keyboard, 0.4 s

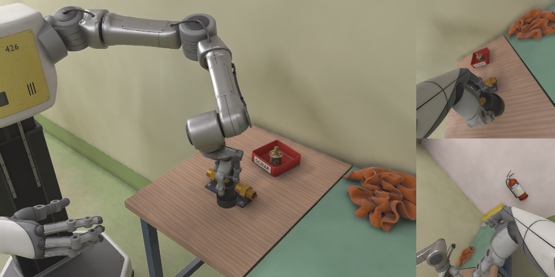R -257 535 576, 71 18 68, 70 -11 -71, 104, tips 9 -10 133, 25 112 135, 7 113 135, -11 113 131. L 25 734 875, -6 99 -13, -44 -15 -88, 38, tips 14 -23 134, 26 -77 135, 7 -77 135, -11 -45 61. Base. Camera 1665, -2 55 83, 100 3 0

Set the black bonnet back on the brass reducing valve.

L> d1 r41 w25 q42 x16 thumb 3 -18 -7 index -1 9 -3 middle 0 8 -3 ring 0 -2 -1
